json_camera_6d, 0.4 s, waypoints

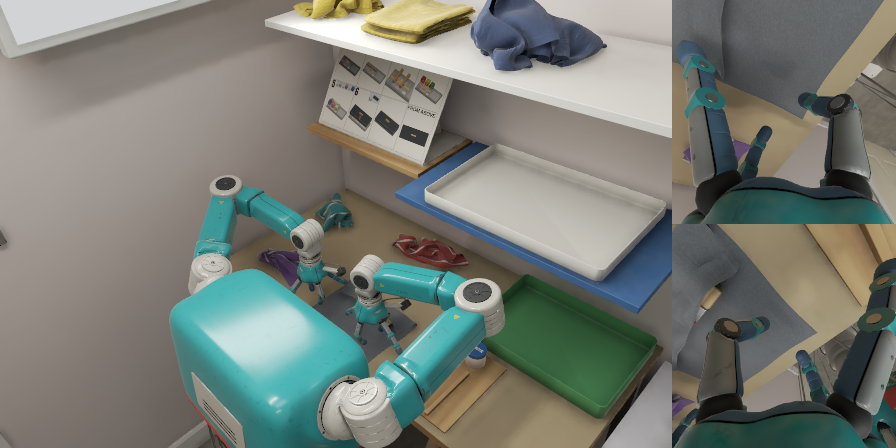R 96 288 1438, 9 80 59, -75 45 -49, 46, tips 0 -30 123, 96 0 108, 0 30 123, -96 0 108. L -57 201 1575, 9 80 59, 40 52 -76, 46, tips 0 30 123, 91 0 113, 0 -30 123, -97 0 108. Base. Camera 1153, -8 -80 -59
{"right": {"position": [0.096, 0.288, 1.438], "rotation": [0.657, 0.403, -0.637, -0.749, 0.446, -0.490], "gripper": 0.046, "thumb": [0.000, -0.030, 0.123], "index": [0.096, 0.000, 0.108], "middle": [0.000, 0.030, 0.123], "ring": [-0.096, 0.000, 0.108]}, "left": {"position": [-0.057, 0.201, 1.575], "rotation": [0.911, -0.304, 0.278, 0.402, 0.515, -0.757], "gripper": 0.046, "thumb": [0.000, 0.030, 0.123], "index": [0.091, 0.000, 0.113], "middle": [0.000, -0.030, 0.123], "ring": [-0.097, 0.000, 0.108]}, "base": [0.000, 0.000, 0.000]}

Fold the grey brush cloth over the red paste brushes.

{"right": {"position": [0.088, 0.288, 1.425], "rotation": [0.736, 0.347, -0.582, -0.671, 0.488, -0.558], "gripper": 0.046, "thumb": [0.000, -0.030, 0.123], "index": [0.096, 0.000, 0.108], "middle": [0.000, 0.029, 0.123], "ring": [-0.096, 0.000, 0.108]}, "left": {"position": [-0.068, 0.197, 1.566], "rotation": [0.842, -0.376, 0.387, 0.533, 0.465, -0.707], "gripper": 0.047, "thumb": [0.000, 0.029, 0.123], "index": [0.095, 0.000, 0.109], "middle": [0.000, -0.030, 0.123], "ring": [-0.096, 0.000, 0.109]}, "base": [0.000, 0.000, 0.000]}
